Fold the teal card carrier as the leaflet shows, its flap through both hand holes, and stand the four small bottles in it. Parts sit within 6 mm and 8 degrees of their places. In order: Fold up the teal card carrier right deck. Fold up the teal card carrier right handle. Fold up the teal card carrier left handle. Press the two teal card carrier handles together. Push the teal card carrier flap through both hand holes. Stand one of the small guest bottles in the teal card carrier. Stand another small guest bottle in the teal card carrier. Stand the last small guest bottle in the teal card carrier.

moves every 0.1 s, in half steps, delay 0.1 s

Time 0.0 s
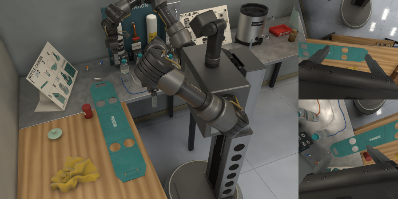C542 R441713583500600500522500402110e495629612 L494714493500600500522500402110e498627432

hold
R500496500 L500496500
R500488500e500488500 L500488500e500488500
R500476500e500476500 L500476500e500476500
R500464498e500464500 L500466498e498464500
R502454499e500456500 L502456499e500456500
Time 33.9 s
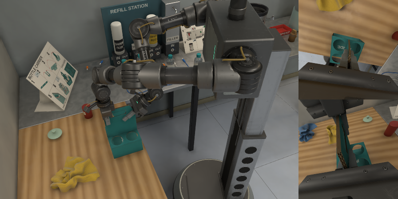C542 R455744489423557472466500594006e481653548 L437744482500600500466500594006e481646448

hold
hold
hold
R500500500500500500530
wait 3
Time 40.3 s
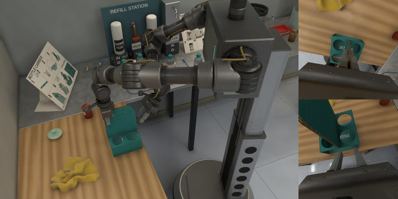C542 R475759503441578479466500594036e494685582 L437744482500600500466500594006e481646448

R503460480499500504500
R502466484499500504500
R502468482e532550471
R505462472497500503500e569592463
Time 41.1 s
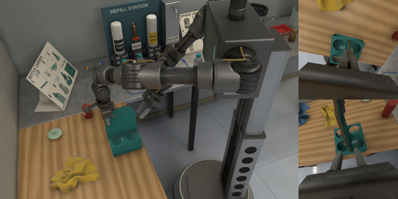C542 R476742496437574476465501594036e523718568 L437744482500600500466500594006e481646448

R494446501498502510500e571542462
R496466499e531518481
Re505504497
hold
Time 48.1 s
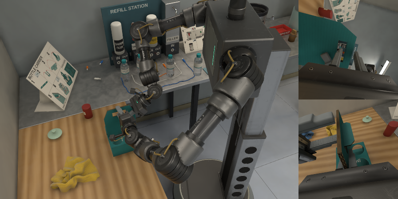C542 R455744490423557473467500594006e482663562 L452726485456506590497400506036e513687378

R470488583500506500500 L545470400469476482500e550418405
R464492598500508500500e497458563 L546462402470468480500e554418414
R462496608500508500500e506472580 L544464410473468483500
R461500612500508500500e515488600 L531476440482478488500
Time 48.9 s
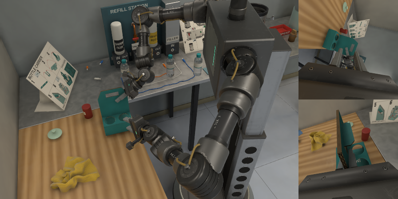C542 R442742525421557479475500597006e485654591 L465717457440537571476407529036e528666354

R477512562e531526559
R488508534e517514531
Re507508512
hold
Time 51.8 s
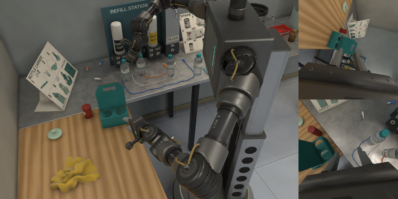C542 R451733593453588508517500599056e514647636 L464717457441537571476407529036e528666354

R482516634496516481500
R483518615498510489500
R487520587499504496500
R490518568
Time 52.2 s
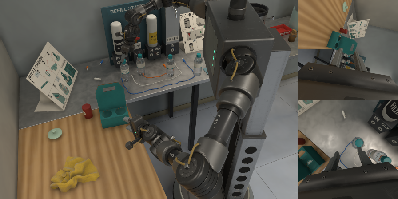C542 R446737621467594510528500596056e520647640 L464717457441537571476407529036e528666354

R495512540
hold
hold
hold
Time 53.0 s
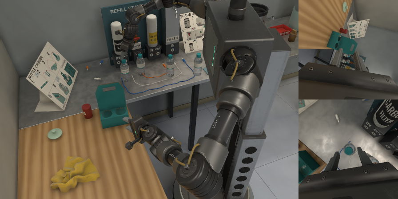C542 R445741628467594509529500596056e520649639 L464717457441537571476407529036e528666354

R496544499500500500488
R500528500
R500514500500500500481
hold
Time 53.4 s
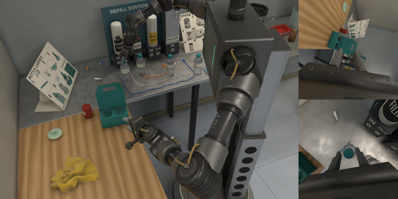C542 R444748628467594510529500596044e518652638 L464718457441537571476407529036e528666354

hold
hold
R500494500500500500494
R501470494
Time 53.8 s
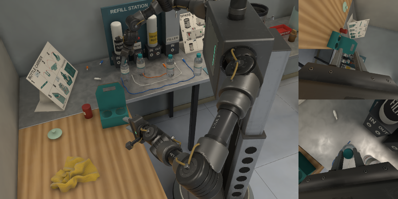C542 R445749628467594510528500596030e518652638 L464717457441537571476407529036e528666354

R505440487500502500500
R514420458500506500500
R526422428500508500500
R533438397500510500500
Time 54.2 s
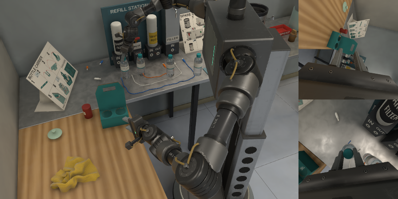C542 R446741625467594510530500595030e519648639 L464718458441537571476407529036e528666354

R536458383500512500500e468484478
R537474373500514500500e448490459
R536482369500516500500e433490445
R534486366500518500500e417478427
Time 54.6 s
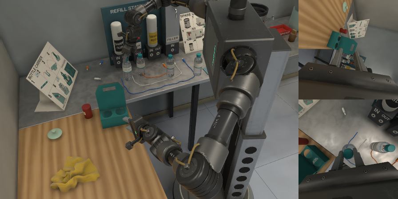C542 R452731605468594513537500593030e514644636 L464717457441537571476407529036e528666354

R532488366498518500500e407454406
R532486368500518498500e403438382
R532486368500518498500e403434364
R531486370500518498500e415436350
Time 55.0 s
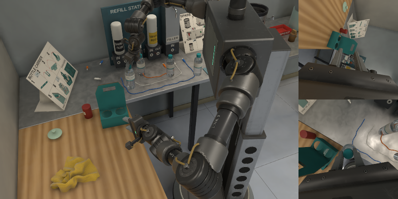C542 R459729580469594516548500588030e498637619 L464717457441537571476407529036e528666354

R531486370500518500500e429450349
R533488370500520500500e443456336
R527486371500520500500e458464342
R504488373500518500500
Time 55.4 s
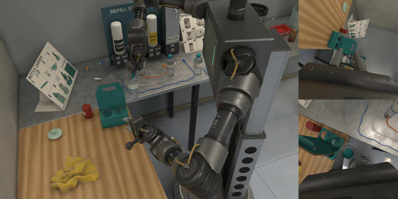C542 R465727552472594521559500580030e482625582 L464718457441537571476407529036e528666354

R478492379500516500500
R437496405498516500500
R401502431498514501500
R378504460500514502500
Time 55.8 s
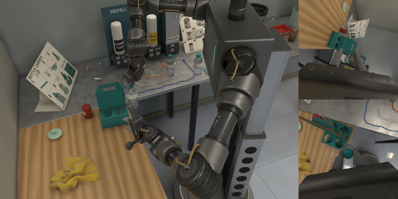C542 R462726532475594524567499574030e480626565 L464717457441537571476407529036e528666354

R375506474500512502500
R385504483
R400504486
R420502489
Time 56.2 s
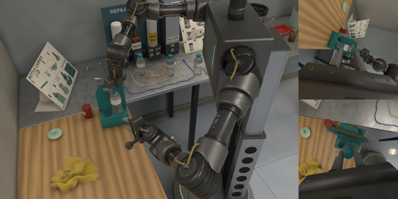C542 R437727525478594525573499568030e480633551 L464718457441537571476407529036e528666354

R438500491500500502500
R464498497
hold
R497498503
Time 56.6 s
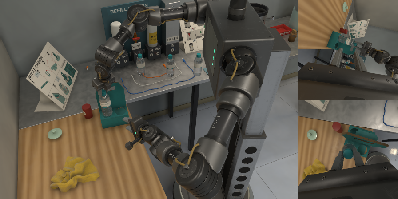C542 R427728523477594525573500568030e481636544 L464718457441537571476407529036e528666354

hold
hold
hold
R498500510
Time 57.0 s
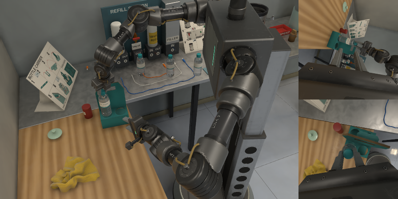C542 R426728523477594525573500568030e481636544 L464717457441537571476407529036e528666354

R495506519
R498516518
R500528510
R501548502
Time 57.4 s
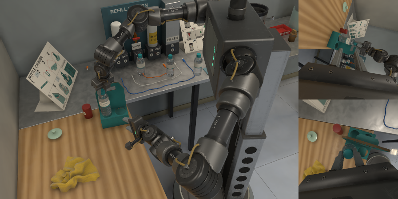C542 R426730526477594525573500568030e481638546 L464718457441537571476407529036e528666354

R500564498
R501574496
R500570500
R500552500e508556492
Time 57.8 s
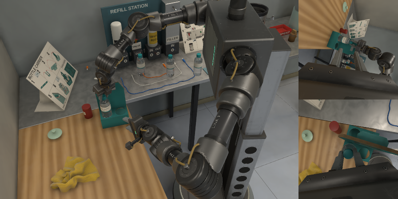C542 R426740526477594525573500568030e481646544 L464718457441537571476407529036e528666354

R501532502e505540497
Re502516500
hold
hold
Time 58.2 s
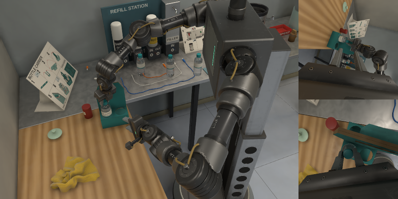C542 R426748526477594525573500568030e483653543 L464717457441537571476407529036e528666354

R500500500
hold
R500502500500500500515
hold
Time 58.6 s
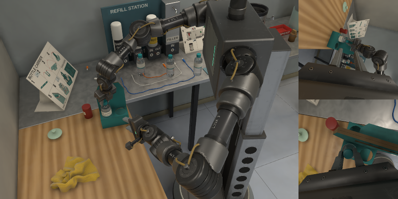C542 R426748526477594525573500568030e483653542 L464718457441537571476407529036e528666354

hold
hold
hold
hold
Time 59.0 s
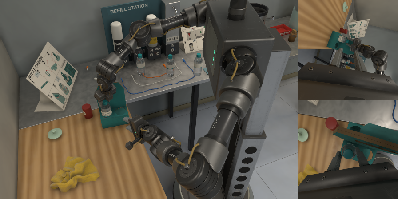C542 R426748526477594525573500568045e483654542 L464718457441537571476407529036e528666354

R502482500
R502454499
R501418496500504500500
R501394494500512500500
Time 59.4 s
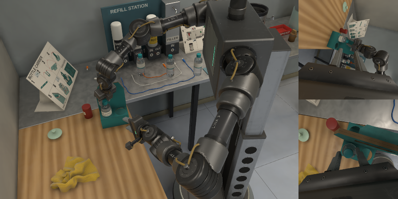C542 R426743525476594525573500568045e481648544 L464718457441537571476407529036e528666354

R507382506498520500500
R518380529499524498500e495396536
R531406567497528497500e497392565
R543450603497530497500e499414590
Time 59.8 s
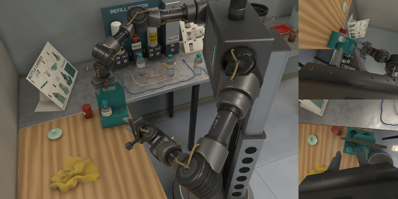C542 R427724526479594526580501560045e480636548 L464718457441537571476407529036e528666354

R553494630497534497500e501458617
R554518636497536497500e505488625
R554524636497538497500e511500624
R552526634495538497500
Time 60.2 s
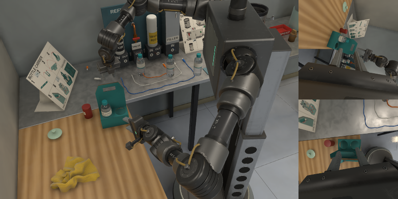C542 R437720551487595528592501539045e481624574 L464717457441537571476407529036e528666354

R553524632495538497512
R555524630497538497500
R553524630496538499500
R553524632496536499500
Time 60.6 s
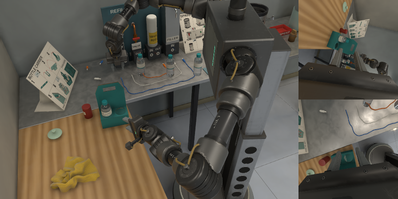C542 R445724573495596528598500518050e485626592 L464718457441537571476407529036e528666354

R551524631496536499500e551512605
R551522630496534499500e557508598
R553524630496534501500e560510593
R554524628496530501500
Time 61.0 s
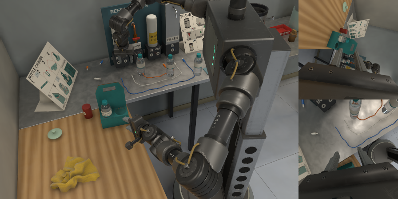C542 R455728599501597525600500494057e494629612 L464717457441537571476407529036e528666354

R551522630498528501500
R550526627498526500500
R546526616498520500500e561530562
R540526600500512500500e555528552
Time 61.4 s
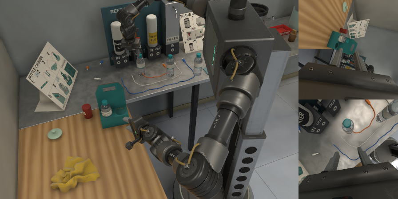C542 R464733623505597522597500475057e506632629 L464717457441537571476407529036e528665354

R530522579
R523516559
R517512541500500500500
R507506520
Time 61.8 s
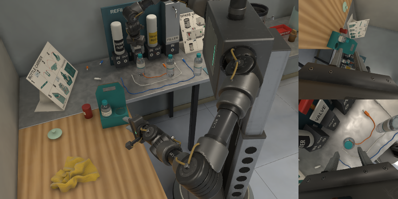C542 R471738640507597522595500470057e515636637 L464717457441537571476407529036e528666354

hold
hold
hold
hold
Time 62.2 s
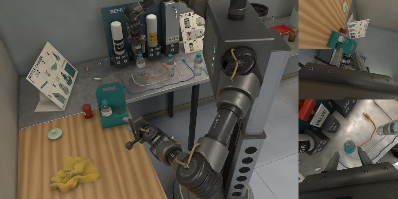C542 R472739643507597522595500470057e516637638 L464717457441537571476407529036e528666354

hold
R504522501e500522502
R505546503500500500494e498538500
R505556503
R500544502500500502488
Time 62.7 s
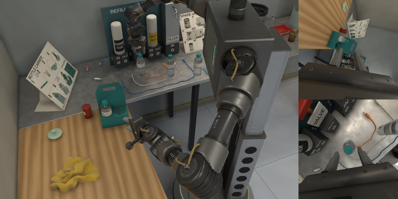C542 R473744643507597522595500469056e516642637 L464718457441537571476407529036e528666354

R500526500
R500512498500500500480
R500504498
hold
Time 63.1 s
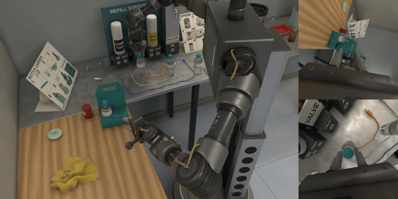C542 R472749643507597521595500469031e515644637 L464717457441537571476407529036e528666354

hold
R502496499500500500494
R503468495
R506438485
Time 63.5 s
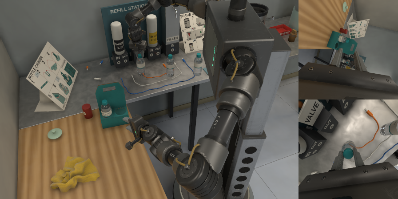C542 R472749643507597522595500470030e515644637 L464718457441537571476407529036e528666354

R515420454500498500500
R527420420500496500500
R529438388500492500500
R521458371500492500500e472478479
